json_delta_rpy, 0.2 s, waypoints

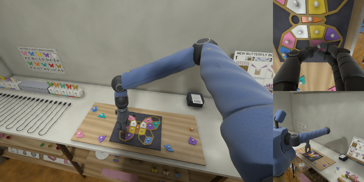R 661 -101 58, 0 0 -100, -86 51 0, 1, tips 0 -13 176, 15 13 178, -15 8 178. Head -17 38. Camera 140 -30 789, 75 -23 -62, -29 -96 0

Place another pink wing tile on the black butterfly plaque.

{"arm": {"position": {"x": 1.3, "y": 0.1, "z": -1.9}, "rotation": {"roll": 0.1, "pitch": 0.1, "yaw": -2.1}, "grip": 0.00, "thumb": {"thumb_x": 0.0, "thumb_y": 2.5, "thumb_z": -1.0}, "index": {"index_x": 0.0, "index_y": -3.0, "index_z": -0.6}, "middle": {"middle_x": 0.0, "middle_y": 0.7, "middle_z": 0.1}}}
